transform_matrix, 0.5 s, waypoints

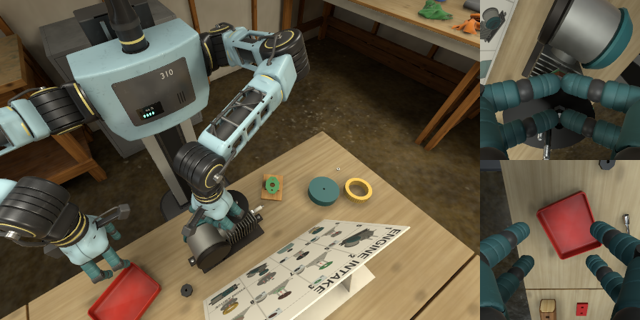R 411 -264 216, 0 0 -100, 100 0 0, 54, tips 18 -35 131, 19 35 131, -19 34 131, -19 -35 131. L 455 -33 179, -1 0 -100, -87 -49 1, 0, tips 19 8 108, 19 -7 107, -19 -9 109, -19 8 109. Base. Camera 706 -87 723, -54 28 -79, 54 84 -7
right matrix: -0.002 1.000 0.003 0.411 1.000 0.002 0.005 -0.264 0.005 0.003 -1.000 0.216; gripper: 0.054; thumb: 0.018 -0.035 0.131; index: 0.019 0.035 0.131; middle: -0.019 0.034 0.131; ring: -0.019 -0.035 0.131
left matrix: 0.491 -0.871 -0.012 0.455 -0.871 -0.491 0.005 -0.033 -0.010 0.008 -1.000 0.179; gripper: 0.000; thumb: 0.019 0.008 0.108; index: 0.019 -0.007 0.107; middle: -0.019 -0.009 0.109; ring: -0.019 0.008 0.109
base: 0.000 0.000 0.000

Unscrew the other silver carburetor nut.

right middle: -0.019 0.035 0.131
left matrix: 0.880 -0.474 -0.008 0.462 -0.474 -0.880 0.001 -0.025 -0.008 0.003 -1.000 0.179; thumb: 0.019 -0.002 0.099; index: 0.019 0.006 0.095; middle: -0.019 0.010 0.092; ring: -0.019 -0.009 0.092
